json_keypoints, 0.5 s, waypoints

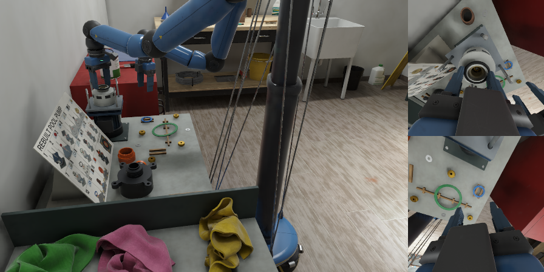R 489 -175 194, 8 2 -100, 78 -63 5, 63. L 639 -43 247, 1 0 -100, -47 -88 0, 54. Base. Camera 49 1148 724, 10 -86 -50, -99 -12 1
{"right": {"points": [479.5, -176.4, 313.5, 456.4, -148.6, 191.7, 521.1, -200.5, 195.9]}, "left": {"points": [638.6, -43.6, 366.7, 622.2, -76.4, 246.5, 656.8, -10.6, 246.9]}, "base": [0.0, 0.0, 0.000]}

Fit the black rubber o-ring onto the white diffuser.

{"right": {"points": [480.4, -176.7, 313.0, 457.1, -148.8, 191.3, 521.8, -200.8, 195.4]}, "left": {"points": [639.0, -43.6, 350.6, 621.6, -76.5, 230.6, 656.2, -10.7, 230.6]}, "base": [0.1, 0.0, 0.000]}
